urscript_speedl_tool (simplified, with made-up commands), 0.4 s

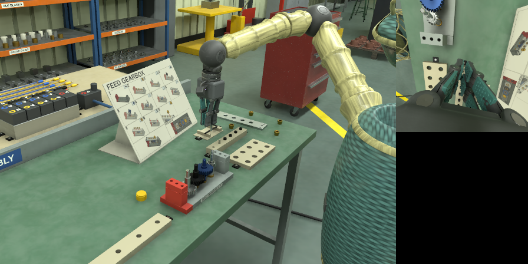R 62 546 1229, 0 100 0, -69 0 72, 7. Base. Camera 1527, 2 44 90, 100 -4 0

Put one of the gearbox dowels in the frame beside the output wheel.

speedl(in_tool([0.210, -0.103, -0.014, 0.00, 0.00, 0.00]), a=5)
rq_move(255)
set_base([0.000, 0.000, 0.000])
